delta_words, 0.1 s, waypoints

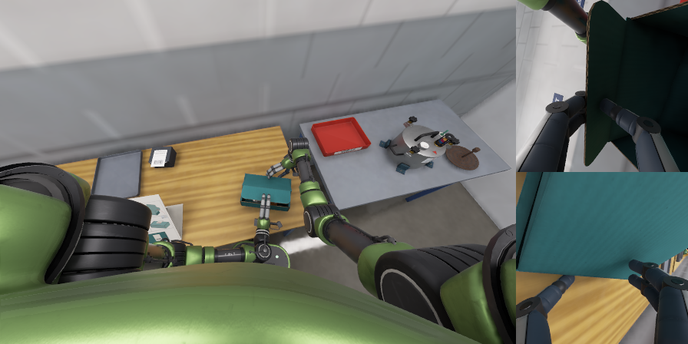R 91 847 417, -62 73 -28, -69 -68 -24, 77, tips 0 -48 145, 12 46 147, -12 45 147. L 37 759 263, 10 -41 90, 5 91 41, 0, tips 0 5 143, 12 -9 147, -12 -10 147. Base. Camera 953, 0 89 46, 100 0 0

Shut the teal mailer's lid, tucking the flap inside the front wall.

R down 1 tipnear 1 cw 1 tipleft 1 close 1t500501500i500500500m500500500 L right 1 down 23 away 5 tipaway 1 open 1t500485493i500522488m500521489 B500501500
